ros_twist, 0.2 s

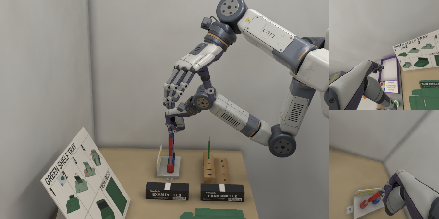R 428 -554 167, 9 -19 -98, 41 -88 21, 0, tips 21 44 80, 18 45 124, 6 44 75, -10 40 66, -22 39 60. L 624 -9 453, 0 0 -100, -100 0 0, 96, tips 15 12 123, 21 -106 124, 4 -106 125, -13 -107 122, -28 -104 102. Base. Camera 1090 915 718, -38 -88 -27, -92 40 0

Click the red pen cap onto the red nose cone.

right_twist: {linear: {x: 0.000, y: 0.000, z: -0.029}, angular: {x: 0.00, y: 0.00, z: 0.00}}
right_gripper: {position: 0.000}
right_thumb: {thumb_x: 0.000, thumb_y: 0.000, thumb_z: 0.000}
right_index: {index_x: 0.000, index_y: 0.000, index_z: 0.000}
right_middle: {middle_x: 0.000, middle_y: 0.000, middle_z: 0.000}
right_ring: {ring_x: 0.000, ring_y: 0.000, ring_z: 0.000}
right_little: {little_x: 0.000, little_y: 0.000, little_z: 0.000}
left_twist: {linear: {x: 0.000, y: 0.000, z: 0.000}, angular: {x: 0.00, y: 0.00, z: 0.00}}
left_gripper: {position: 0.096}
left_thumb: {thumb_x: 0.000, thumb_y: 0.000, thumb_z: 0.000}
left_index: {index_x: 0.000, index_y: 0.000, index_z: 0.000}
left_middle: {middle_x: 0.000, middle_y: 0.000, middle_z: 0.000}
left_ring: {ring_x: 0.000, ring_y: 0.000, ring_z: 0.000}
left_little: {little_x: 0.000, little_y: 0.000, little_z: 0.000}
cmd_vel: {linear: {x: 0.000, y: 0.000}, angular: {z: 0.00}}
